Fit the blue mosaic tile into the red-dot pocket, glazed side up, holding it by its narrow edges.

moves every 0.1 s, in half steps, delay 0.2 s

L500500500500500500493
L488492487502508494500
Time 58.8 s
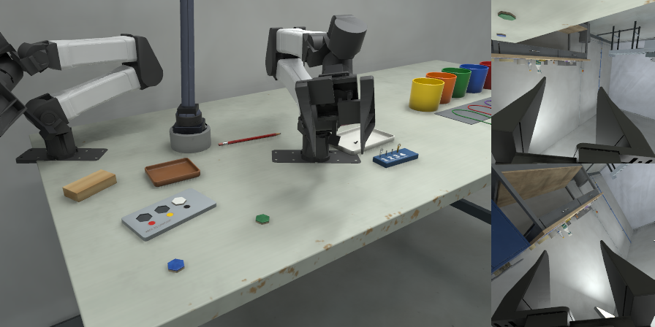C526 R383563405509525404590456497075 L537565396484537409591470472075

L466478466503518486494
L431474439511536476500
L398468414515552467493
L377472401519564462500
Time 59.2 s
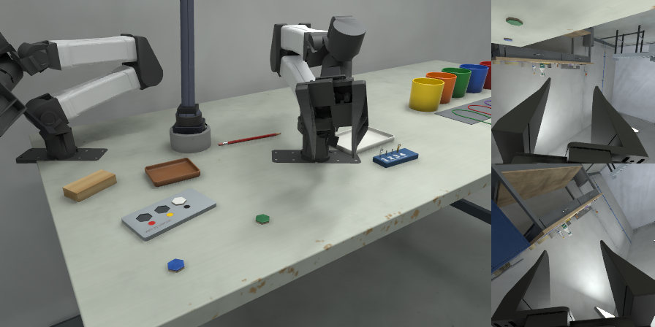C526 R383563405509525404590456497075 L533567396478543412589471464062

L361490404525574462494
L355506408531580463500
L356514413531582463493
L355522419534586462500
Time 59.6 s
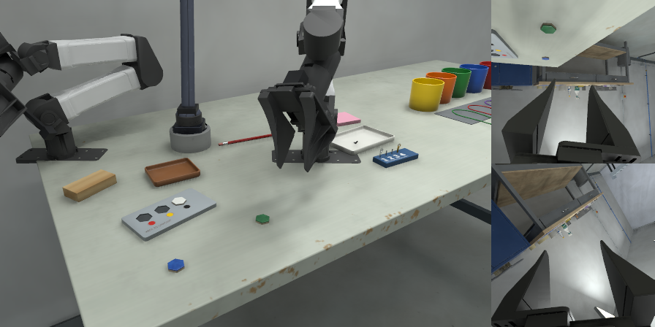C526 R383563405509525404590456497075 L514568385459562433566470431049

L355530432538588463500
L361544443542590463500
L369560456545590460500
L390576475547586460500
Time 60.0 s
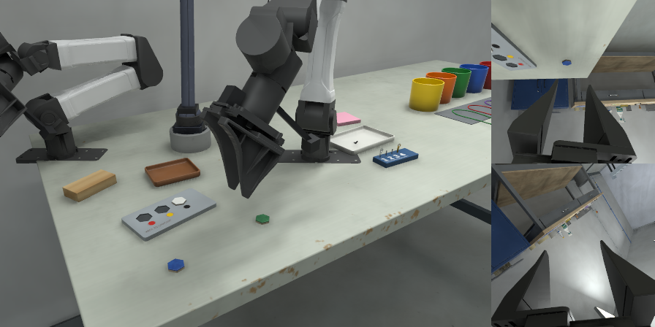C526 R383563405509525404590456497075 L491569369450577461530473409042

L415588497548580463500
L450590519545566466500
L479580533541554471500
L497558535532538478500
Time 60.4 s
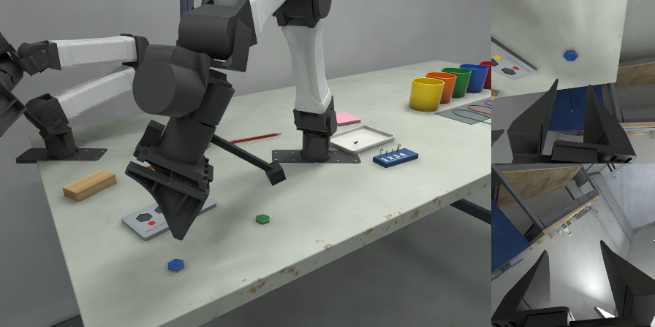C526 R383563405509525404590456497075 L472577357455589491491485401042

L507532531520524486500
L510512523
hold
hold
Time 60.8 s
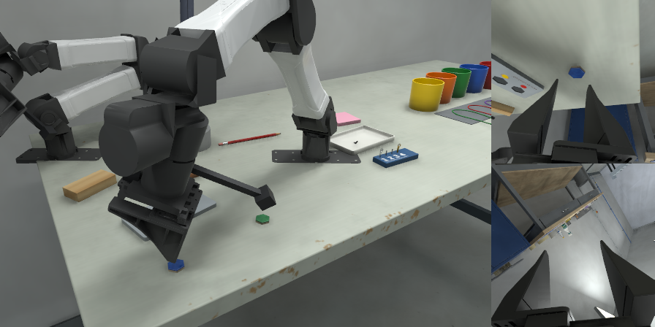C526 R383563405509525404590456497075 L471586359465593508475499403042

L498502506
L496502505503504499494
L493510497498508499500
L487524484492514499500
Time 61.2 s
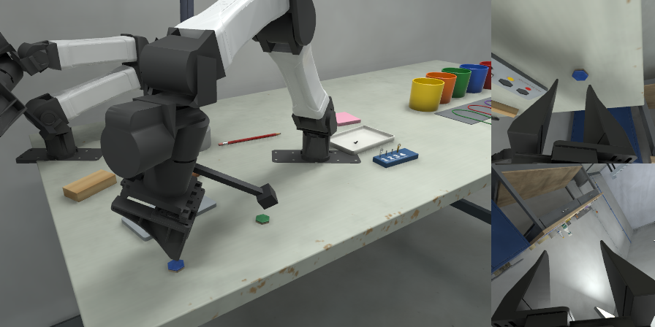C526 R383563405509525404590456497075 L472586360466593510473500404042

L483534478488522498500
L478542474486526497500
L478546474486526497500
L481542476486524497500
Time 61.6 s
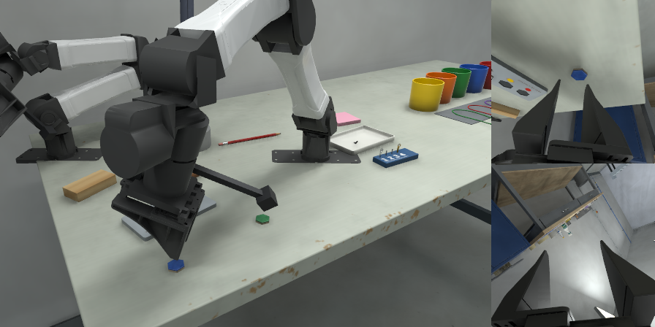C526 R383563405509525404590456497075 L471586360466594509470498405036

L485532477488520498500
L488524480490516498500
L492520486
L496512494496506499500
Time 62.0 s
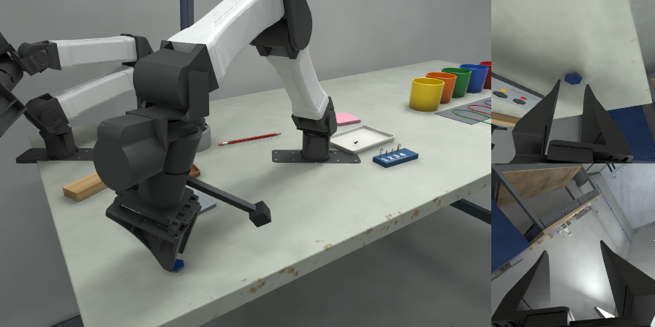C526 R383563405509525404590456497075 L469589358467594509461495408036

L497508497498504499500
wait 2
L499512504502504501500
L498516512506506502500
L499518515
L497520518508506501500
L497522518508506501500
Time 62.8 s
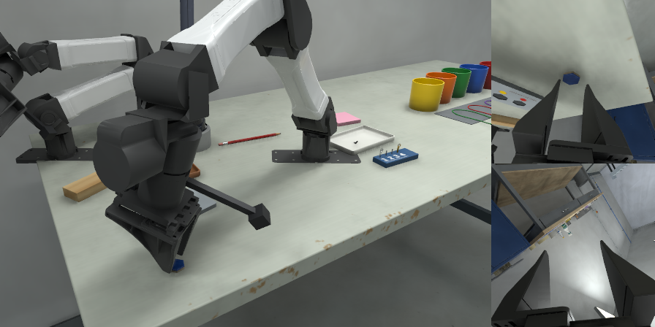C526 R383563405509525404590456497075 L469590357467594509459494409036

L496518516
L498514512506504500500
L499512508504502500500
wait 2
L499514504502502501500
L499516502500500500500
L499518502
L499520502
L499516502
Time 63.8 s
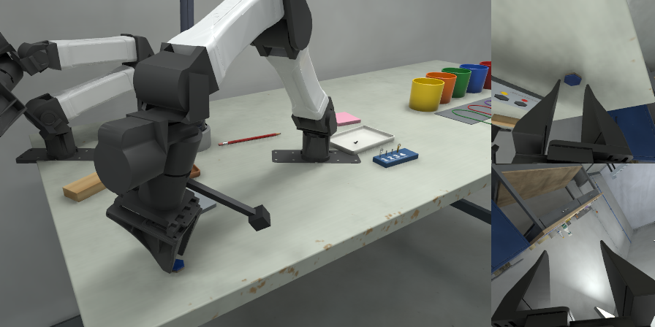C526 R383563405509525404590456497075 L469590358467594510459495409036

L497510501
hold
hold
L498506499500500500497
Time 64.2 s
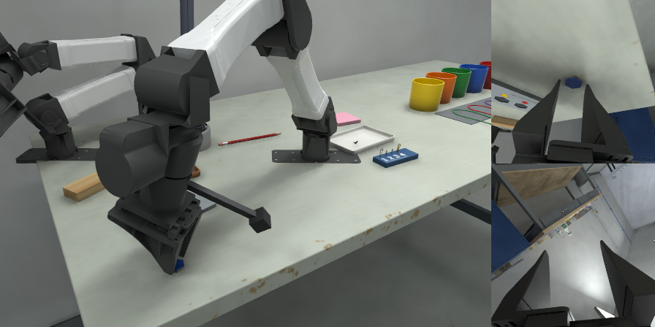C526 R383563405509525404590456497075 L469591359467594510459495409036

hold
L498506499500500500497
hold
L498506499500500500497
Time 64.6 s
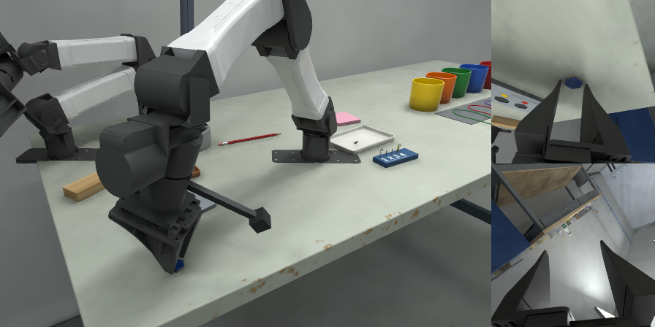C526 R383563405509525404590456497075 L469591359467594510459495409030

hold
L498506499500500500497
hold
L497506501500500500497
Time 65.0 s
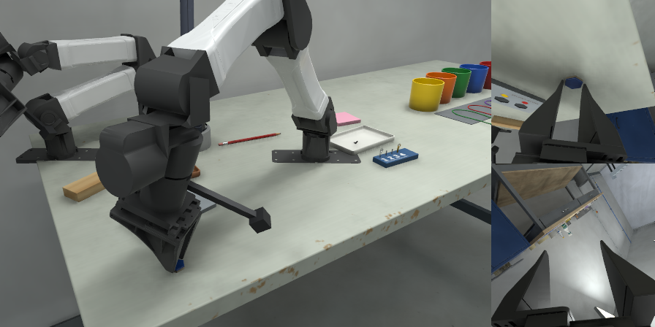C526 R383563405509525404590456497075 L469591358467594510459495409024

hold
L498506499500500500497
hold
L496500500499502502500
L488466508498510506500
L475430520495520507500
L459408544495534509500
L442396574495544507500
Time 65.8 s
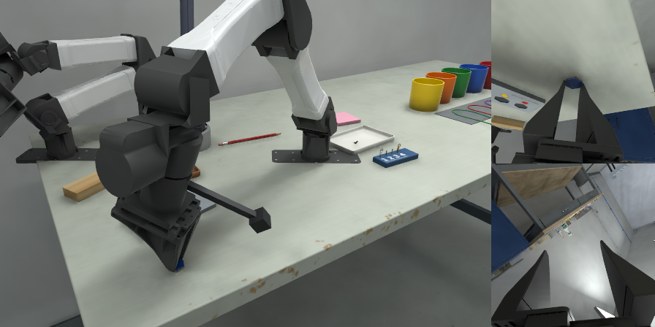C526 R383563405509525404590456497075 L469591359467594510459495409022

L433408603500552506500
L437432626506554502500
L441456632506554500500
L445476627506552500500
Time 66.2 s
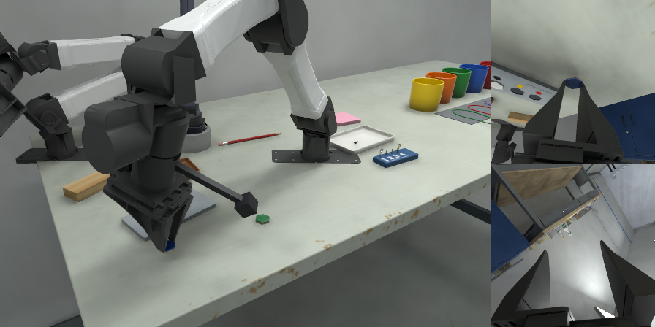C526 R383563405509525404590456497075 L464584365469594514446495416022

L448498608504548501500
L447512582500542506500
L461532556500532504500
L473546537501524503500
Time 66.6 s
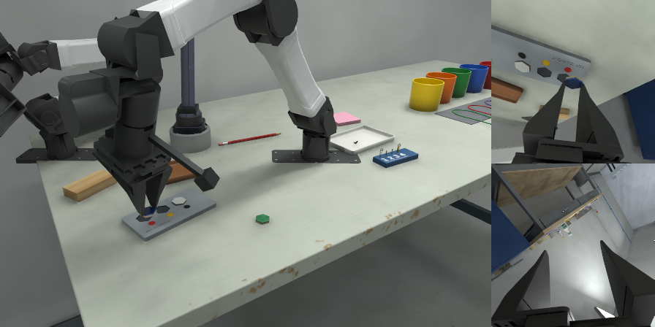C526 R383563405509525404590456497075 L454582382474594523427497432022

L482536514
L489520500499508504500
L493514495
hold
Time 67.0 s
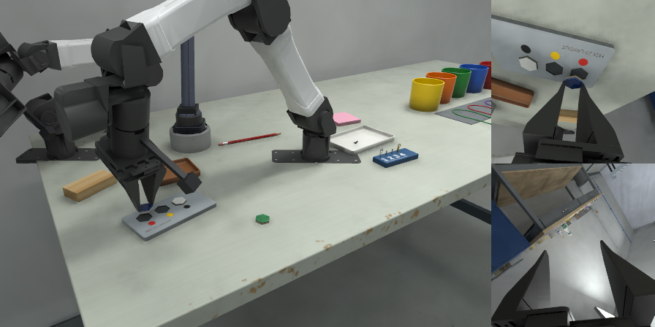C526 R383563405509525404590456497075 L451586390479594527419498442022

L496512499
hold
L496512499499502502500
L500516494499500502500
L506522490499498502500
L507526488499496502500
L508526486
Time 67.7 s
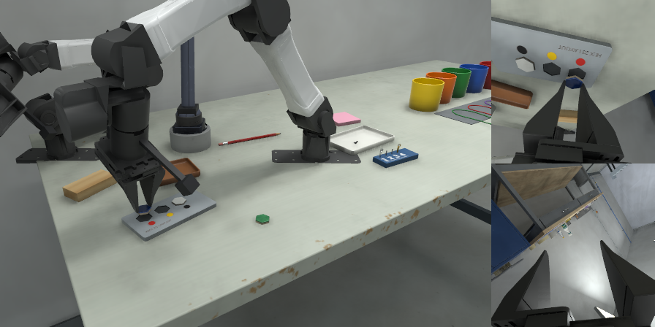C526 R383563405509525404590456497075 L450586389478594527418497442022

L504520484497496503500
L500516483
L498512489
L498506493499500502500
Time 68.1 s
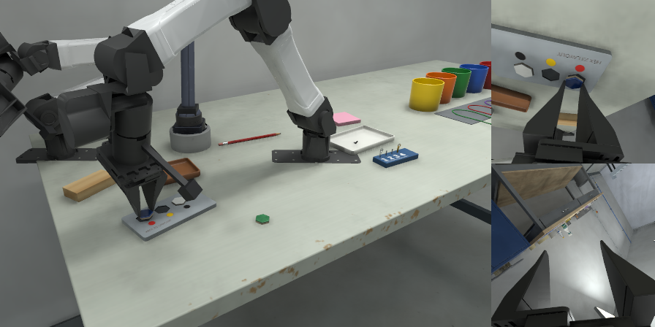C526 R383563405509525404590456497075 L451588388477594526419497441022

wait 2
L493512497501502503500
L489518500502504505500
L487522499505504504500
L489526500
L491532501506504502500
L492536499
L497524497503502499500
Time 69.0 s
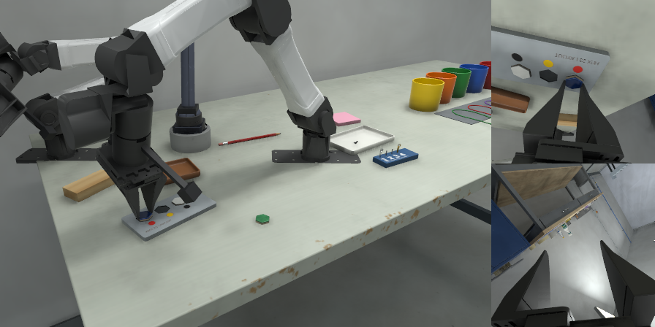C526 R383563405509525404590456497075 L451589388477594526419496442022

L501512496501500498500
L501510496501498498500
hold
L501510496
hold
L501510496501498498505
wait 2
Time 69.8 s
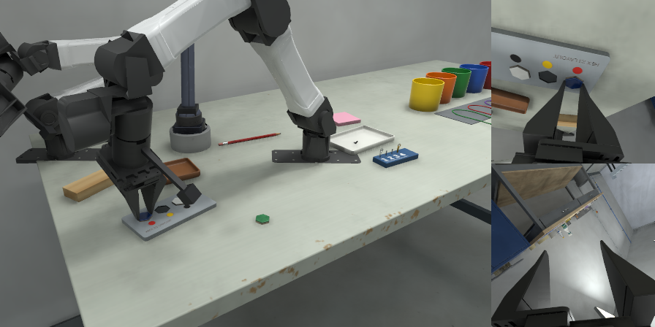C526 R383563405509525404590456497075 L451589388477594527419496442022

hold
L501504496
L501472496497500501500
L501434498496500505500
L507402503
L518376509495500507524
L539370526497500503500
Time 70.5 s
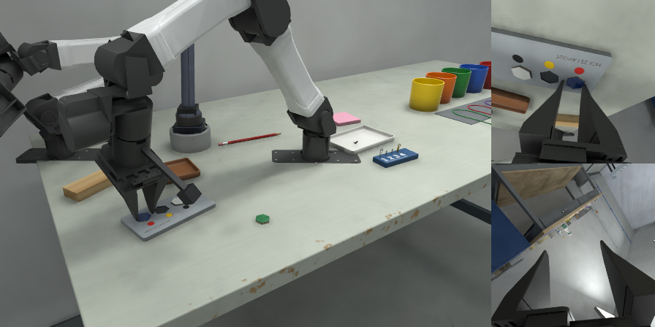C526 R383563405509525404590456497075 L451589388477594527419497442027

L563380543500502500533
L572402551501502496500
L571428551504502495500
L561460543
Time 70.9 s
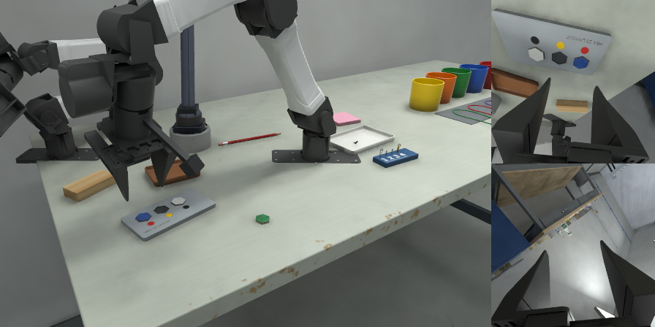C526 R383563405509525404590456497075 L453576390475594525419494442073

L545480528
hold
hold
hold
